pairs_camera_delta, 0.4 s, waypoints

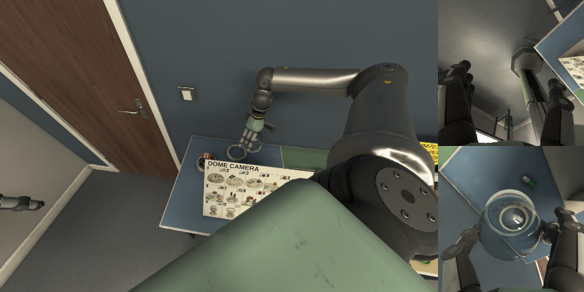R 173 -40 756, 1 63 78, -62 61 -49, 95, tips 0 -60 145, 23 78 145, 0 53 147, -23 87 142. L -427 144 258, 0 63 78, 86 -40 32, 126, tips 0 76 145, 23 -74 147, 0 -74 147, -23 -74 147. Base. Camera 758, 0 -62 -78

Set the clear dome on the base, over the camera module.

R: position x=-147 y=+10 z=-9 rotation rx=-0.3 ry=-9.7 rz=-12.2 grip=-15 thumb thumb_x=+0 thumb_y=+12 thumb_z=+1 index index_x=+0 index_y=+0 index_z=+0 middle middle_x=+0 middle_y=-19 middle_z=-1 ring ring_x=+0 ring_y=+2 ring_z=-2 | L: position x=-1 y=+1 z=+0 | base forward=+0 left=+0 turn_left=+0.0
